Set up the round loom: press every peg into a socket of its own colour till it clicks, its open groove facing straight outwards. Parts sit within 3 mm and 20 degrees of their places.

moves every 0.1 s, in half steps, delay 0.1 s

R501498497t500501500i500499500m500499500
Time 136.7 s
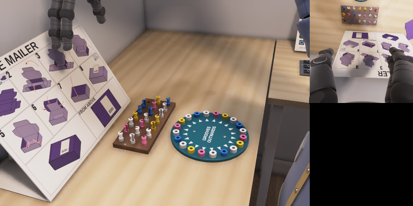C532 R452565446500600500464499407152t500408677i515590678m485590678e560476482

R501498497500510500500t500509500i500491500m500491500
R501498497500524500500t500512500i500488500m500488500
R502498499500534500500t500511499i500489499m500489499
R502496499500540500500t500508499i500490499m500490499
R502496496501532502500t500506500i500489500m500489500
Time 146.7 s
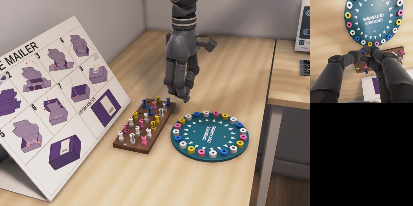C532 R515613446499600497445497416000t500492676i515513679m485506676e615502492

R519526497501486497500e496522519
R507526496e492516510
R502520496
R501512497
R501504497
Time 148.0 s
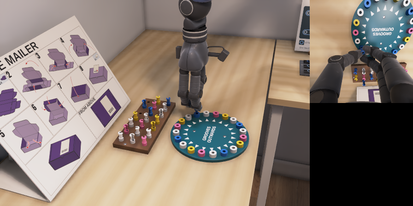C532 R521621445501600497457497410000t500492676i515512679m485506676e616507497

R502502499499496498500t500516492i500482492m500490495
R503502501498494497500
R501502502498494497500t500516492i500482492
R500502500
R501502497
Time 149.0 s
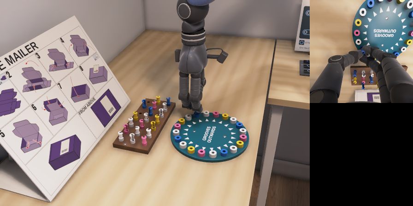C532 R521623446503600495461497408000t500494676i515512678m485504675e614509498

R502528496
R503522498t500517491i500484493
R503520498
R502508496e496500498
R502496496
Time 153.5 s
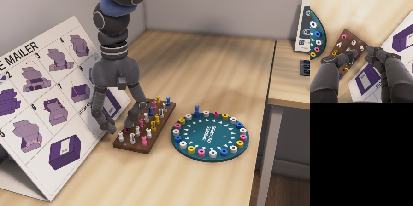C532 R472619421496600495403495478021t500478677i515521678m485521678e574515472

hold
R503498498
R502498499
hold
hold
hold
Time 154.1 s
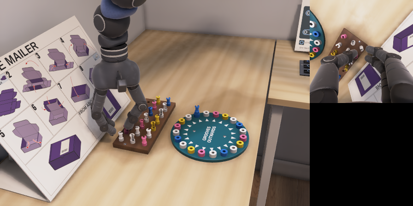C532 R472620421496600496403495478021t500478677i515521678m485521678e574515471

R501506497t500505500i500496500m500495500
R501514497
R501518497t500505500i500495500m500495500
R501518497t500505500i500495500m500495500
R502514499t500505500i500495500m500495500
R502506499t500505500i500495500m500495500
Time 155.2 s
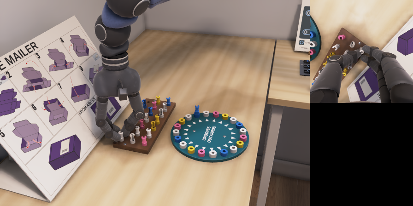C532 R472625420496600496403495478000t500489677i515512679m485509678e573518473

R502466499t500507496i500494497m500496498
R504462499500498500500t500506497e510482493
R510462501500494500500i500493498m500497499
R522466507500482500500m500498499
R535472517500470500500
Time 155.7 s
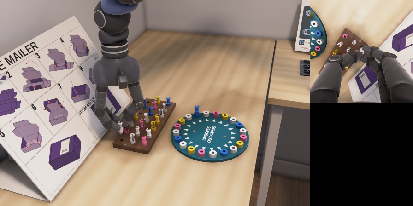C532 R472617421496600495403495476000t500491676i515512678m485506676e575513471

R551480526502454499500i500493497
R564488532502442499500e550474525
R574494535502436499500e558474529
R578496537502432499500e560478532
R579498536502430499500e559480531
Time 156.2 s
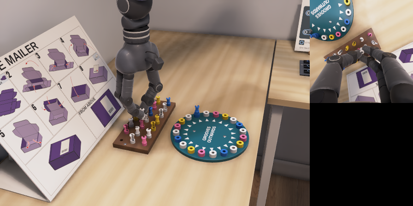C532 R487613429498600495423495436000t500491676i515511678m485505676e589506478

R579498536501432497500e559480528
R578496535501434497500e560480525
R571496532502438499500
R560500525502450499500
R544508519502462499500e525512527
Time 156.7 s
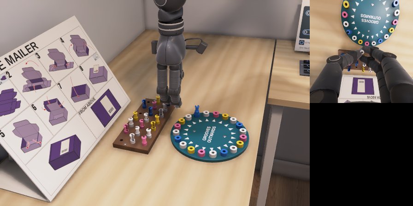C532 R508613439501600496476496403000t500491676i515511678m485505676e607501486

R525518509502478499500e502532532
R511528502502490499500e491532525
R504528499
R502520496
R502512496
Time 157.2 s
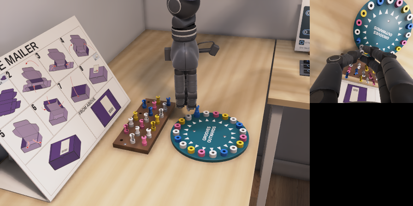C532 R515619442502600497496497400000t500491676i515511678m485505676e609505492

R502506499
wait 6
R501498497
hold
hold
hold
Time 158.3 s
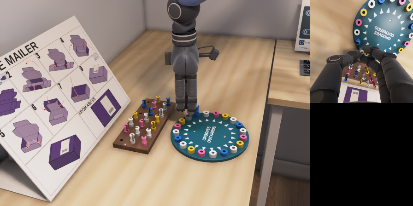C532 R515621442502600497496497400000t500491676i515511678m485505676e608506493

hold
hold
Rt500505499i500492497
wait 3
R499500498500508500500t500507497i500490496m500497499
R499502498500516500500t500513494i500485494m500492497
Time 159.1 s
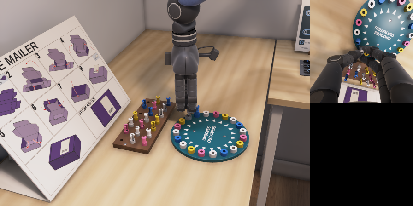C532 R515621442502600497496497400000t500491676i515511678m485505676e608506493

R500502500501512502500t500516492i500483493m500490496
R502502499t500516492
Rt500516492i500483492m500491496
R501504497
R501512497
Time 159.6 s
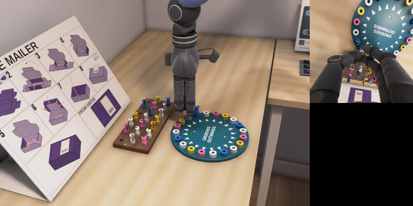C532 R514622442501600497488497401000t500492676i515510678m485502675e608508494

R503518498
R503524498
R502530499
R502528499t500517492i500485494
R503518498
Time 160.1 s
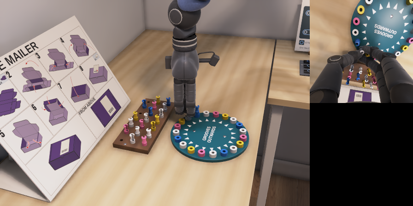C532 R514625442501600497488497401000t500493675i515510677m485502675e607509495

R503508498e497502499
R502498499e502496496
R501494497
hold
hold
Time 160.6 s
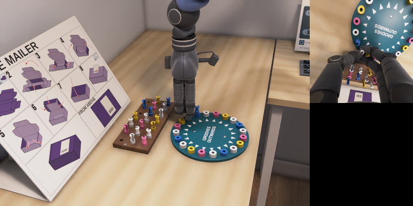C532 R514624442501600497488497401000t500493676i515511678m485502676e608508494

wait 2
Rt500509496i500492497m500496498
Rt500501500i500499500m500499500
Rt500499500i500501500m500501500
Rt500498500i500503500m500503500
Rt500497499i500504499m500504499
Rt500491500i500508500m500510501
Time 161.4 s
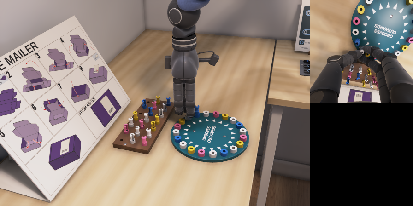C532 R514624442501600497488497401000t500490676i515514678m485505676e608508494

Rt500486500i500510500m500514502
Ri500505500m500512502
Rt500495500m500508501
hold
hold
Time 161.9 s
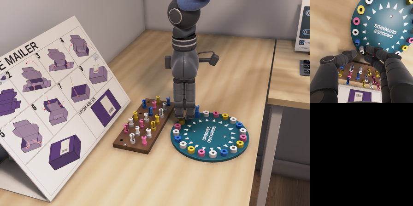C532 R514624442501600497488497401021t500477676i515522678m485519678e608508494

hold
R502496499
R502494499
R501486497
R501478497
R501470497500502500500
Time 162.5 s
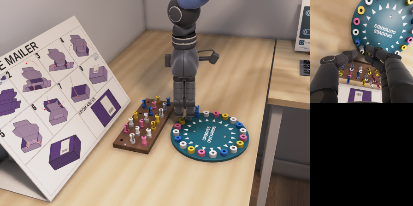C532 R514622442501600497488497401021t500477676i515521678m485520678e608508494

R498466497500504500500
R487470499500514500500
R471476500499526498500
R455486501499542498500e467506486
R441494501500556500500e457514485
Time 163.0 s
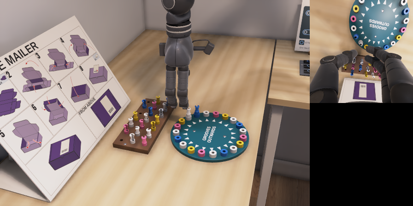C532 R510615442501600496473496404021t500477676i515521678m485520678e608506492

R429496501500566500500e450522485
R422498501498574501500e445528486
R423496500498574501500e448528487
R428496500499570503500e451528487
R438500498499562503500e456528488
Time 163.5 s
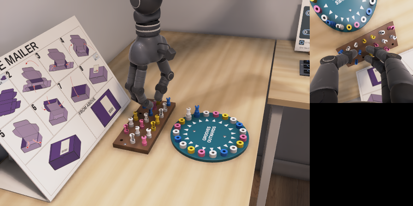C532 R490615443499600494420496440021t500477676i515521678m485520678e594511487

R451502499499548503500
R468508499501532502500
R483518497501518502500
R495520496
R499510498499502503500
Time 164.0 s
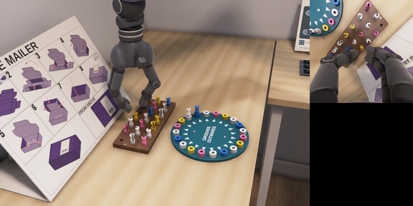C532 R480619443496600495405495470021t500477676i515521678m485520678e586516485

R502502499
hold
hold
hold
R501508497t500504500i500495500m500496500
R501518497
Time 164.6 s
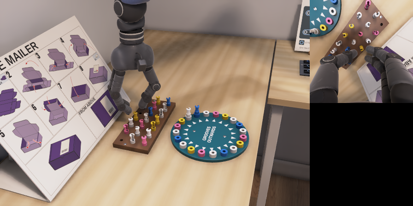C532 R480620443495600495405494470021t500477676i515521678m485520678e586518486

R502520499t500504500m500496500
R502518499t500504500i500495500m500496500
R502512496t500504500i500495500m500496500
R502506496t500504500i500495500m500496500
Rt500504500i500495500m500496500
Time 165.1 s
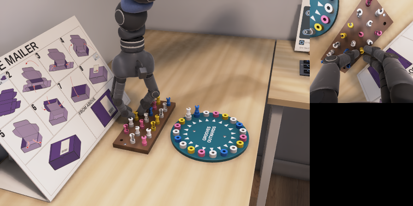C532 R480625443495600495405494470008t500483676i515514678m485515678e585521488

Rt500504500i500495500m500496500
R502492499t500504500i500495500m500496500
R502486499t500499500i500500499m500496500
R501476497t500501500i500498499m500500499e499488491
R501466497t500504498i500496498m500499499e501482487
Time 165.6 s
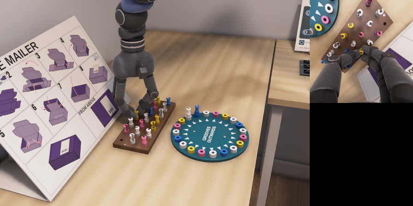C532 R480624443495600495405494470000t500487677i515510679m485509678e585520488

R503460498502498499500t500508497i500493498m500497498
R506462498502492499500t500506497i500494498m500498499
R511466495500482500500t500502499i500496499m500499500
R518472495500470500500m500502501
R529482493502454499500t500501500e517480496
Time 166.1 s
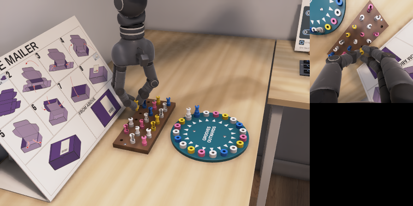C532 R481616443496600495407495463000t500489675i515510678m485507676e587515485

R537490490502442499500m500501500e519478497
R543492488502434499500t500503499m500499500e522478497
R544496490502430499500i500495498e522480500
R546498486502428499500t500505498m500498499e522478497
R546498486501430497500i500494497m500498499e522478497
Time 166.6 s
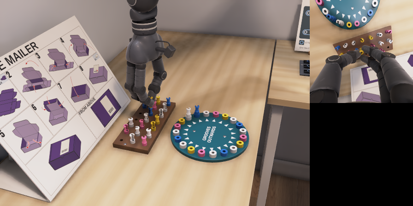C532 R491613441499600495440496420000t500488676i515510678m485508677e594508484

R546496486500430500500t500506498i500493497m500498499e524478496
R546498486500430500500
R548496485502432499500
R544498487502438499500i500492497m500499500
R537500490500448500500e521486498
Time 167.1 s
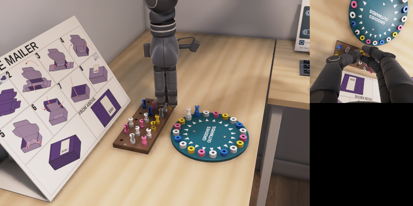C532 R503613438502600497502497400000t500490676i515510678m485506676e601501483

R526506492500462500500e513494501
R516516494500478500500e497518517
R508526494500490500500t500504498i500493497e484538530
R503528498500496500500t500502499i500495498m500502501e483536525
R501522497t500501499
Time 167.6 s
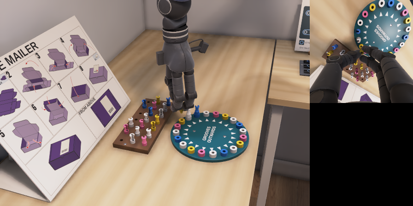C532 R510617436502600498533497406000t500490676i515510678m485505676e604503486

R501512497m500502501
R503504498i500496498
R502500499
R502500499
hold
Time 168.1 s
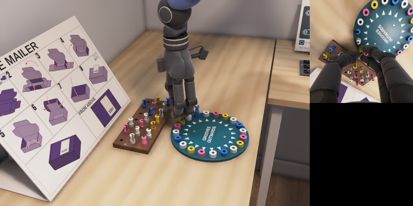C532 R510621436503600498533497406000t500488676i515510678m485507677e602505488

R501498497
hold
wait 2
R502498496503506501500t500505498i500494498m500499499
R502500496506512501500t500507497i500492497m500497498
hold
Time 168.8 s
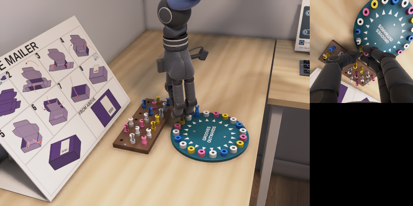C532 R510621436502600498532498405000t500489676i515510678m485507677e602506488

R502502499
R502502499
R501504497
R501510497t500506498
R501518497t500507498i500491497m500498500
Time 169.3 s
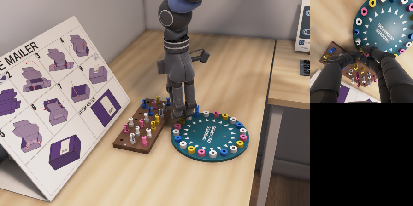C532 R510622436502600500528499404000t500490675i515510678m485505675e601506488

R503522498t500508497i500489496m500497499
R503528498t500510496i500488495m500495498
R502526499t500509496i500490496m500497498
R503516498t500507497i500492497m500499499
R503506498t500503499i500495499m500502501
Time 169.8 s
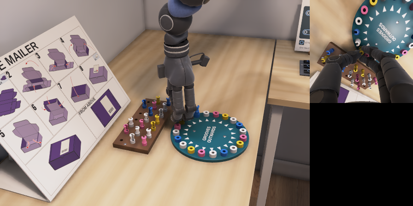C532 R510625436502600500528500404000t500490675i515509677m485503675e600507488

R501496497t500502500i500496500m500503502
R501492497
Ri500495498
Rt500505499i500494498
Rt500505498i500494497m500499499
Rt500506497i500493497m500498499
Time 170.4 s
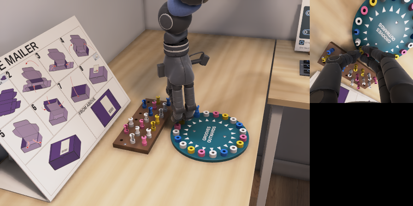C532 R510624436502600500528499404000t500489676i515509678m485506677e600507488

Rt500507497
Ri500492496m500498499
Rt500508496i500491496m500498499
Rt500506497i500493497
Rt500502499i500498499m500499500
Rt500499500i500501500m500501500
Rt500498500i500502500m500503500
Rt500497500i500503500m500505500
Rt500496500i500504500m500506501
Rt500489501i500511500m500512502
Rt500491501i500509500m500511502
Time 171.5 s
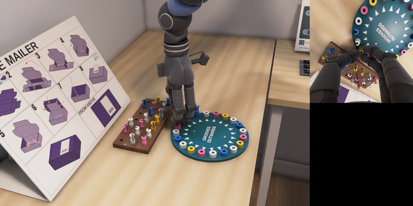C532 R510624436502600500528499404004t500485676i515514678m485510676e600507488

Rt500495500i500506500
Rm500504501
Rm500502500
hold
Rm500501500
R502496499
R502490499e502494496
R502482499
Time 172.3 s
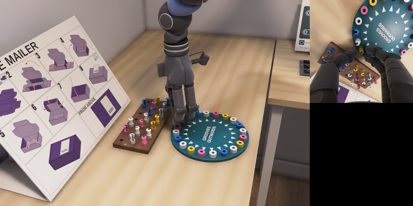C532 R510624436502600500528499404020t500478676i515521678m485520678e600507488

R502472496
R498468494
R490468492500502500500
R473474482
R456480469499502498500
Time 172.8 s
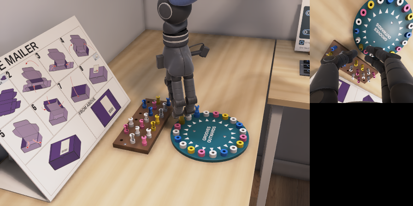C532 R509617435502600500528499404020t500478676i515521678m485520678e602504486

R434490455498504497500e439502452
R416496445496504498500e424506440
R411498442497504499500
R414498442497506499500
R427500452
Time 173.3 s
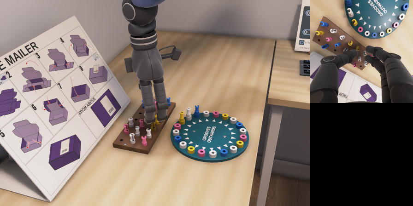C532 R490615424504600497525496403020t500478676i515521678m485520678e585504472

R447504463498504501500
R470514479
R486522490
R497516495
hold
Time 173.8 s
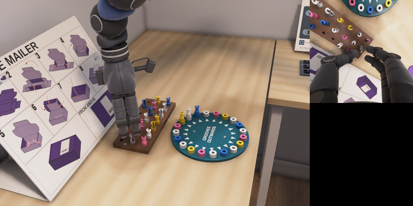C532 R477619416505600496521495402020t500478676i515521678m485520678e573509463

hold
R502498499
hold
hold
hold
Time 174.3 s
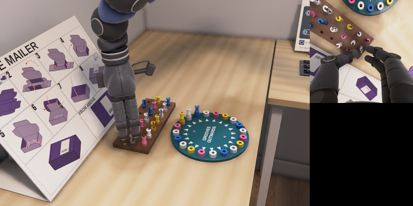C532 R477620416504600496522495402020t500478676i515521678m485520678e573509464

R501508497t500504500i500494499m500495500e494506499
R502518499e492510503
R502522499t500504500i500495500m500495500e492514506
R502518499t500504500i500496500m500495500
R502512499t500504500i500496500m500495500
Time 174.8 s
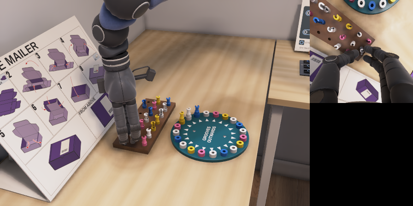C532 R477624416505600496522495402011t500482676i515516678m485516678e572510464

R502504499t500504500i500495500m500495500
Rt500504500i500495500m500495500
Rt500504500i500495500m500495500
R501494497t500504500i500500499
R501488497t500501499i500498499m500499499
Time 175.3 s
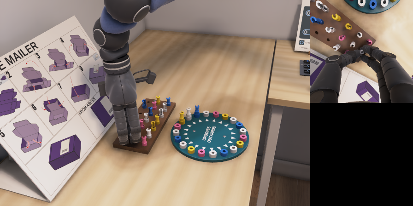C532 R477625416504600496522495402000t500488677i515511679m485508678e572511465

R501476497t500503498i500495498m500498498
R502466499t500505497i500492497m500497498
R504462499500496500500
R508462502499492498500t500505498m500497499
R516466506499480498500
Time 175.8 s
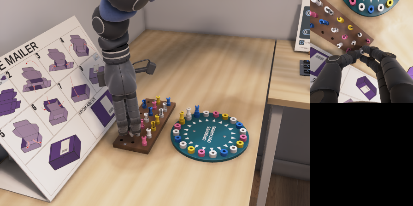C532 R478618416505600495524494403000t500489675i515510678m485505676e574508464

R529472512499464498500e524472493
R545482518499446498500e532466498
R556488523499432498500e539464501
R562494528499424496500e537474512
R566498531499420496500e533488524
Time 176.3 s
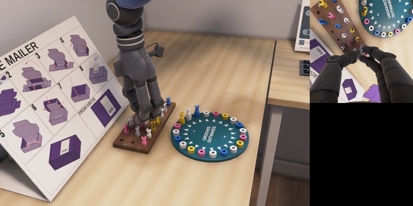C532 R488613421508600497565493424000t500489675i515510678m485504676e583500463

R569498531499420496500e539484520
R570498530499418496500e544476512
R570496530502418496500e541488526
R571496532502416496500
R573498533502418496500
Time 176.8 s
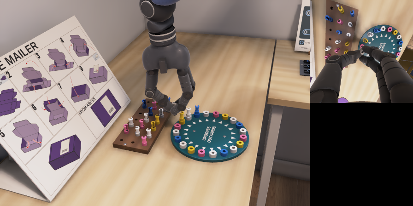C532 R507613430510599505599491491000t500489675i515510678m485504676e595494470

R573498533502418496500e555486528
R570496533502422496500e552502542
R564498532503428498500e553500537
R553502525503440498500
R540504517503456498500
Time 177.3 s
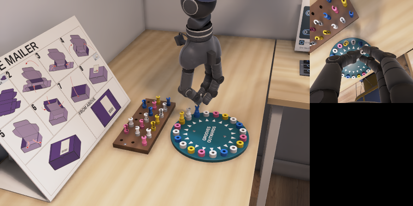C532 R526613440505599513580488559000t500489675i515510678m485504676e612491479

R524516511502474499500
R511526505502486499500
R504526499
R502522496e486526522
R502512496e486532529
